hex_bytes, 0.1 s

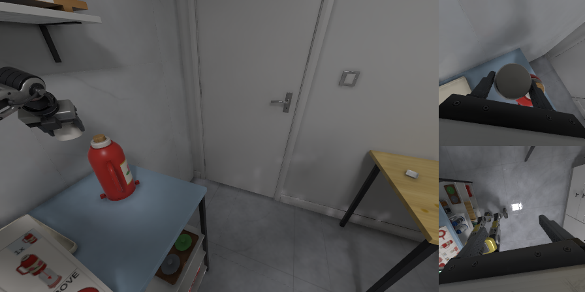R 466 35 92, 0 100 0, 96 0 -28, 110. L -512 240 505, -30 79 53, 88 0 48, 69. Base. Head 16 31. Camera 564, 0 52 86, 100 0 0

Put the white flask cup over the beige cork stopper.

8008008008008008000008119028027D27F7843776800800800800800
